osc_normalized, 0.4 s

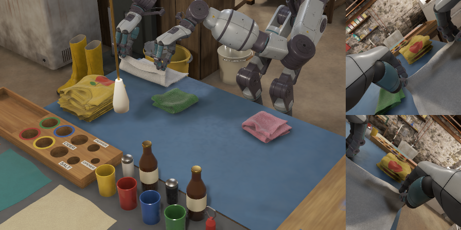R 936 -227 894, 31 -1 -95, 95 12 30, 0, tips 22 53 150, 30 70 154, 6 67 153. L 929 -20 895, 30 0 -95, -94 15 -30, 0, tips 22 -52 151, 30 -70 154, 6 -67 152. Base. Camera 2213 1158 1805, -63 -55 -55, -65 76 -3

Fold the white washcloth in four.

[-0.272, -0.008, -0.063, -0.003, -0.190, 0.004, 1.00, 0.000, 0.000, 0.000, 0.000, 0.000, 0.000, 0.000, 0.000, 0.000, -0.265, 0.010, -0.059, 0.001, -0.200, 0.001, 1.00, 0.000, 0.000, 0.000, 0.000, 0.000, 0.000, 0.000, 0.000, 0.000, 0.000, 0.000, 0.000]
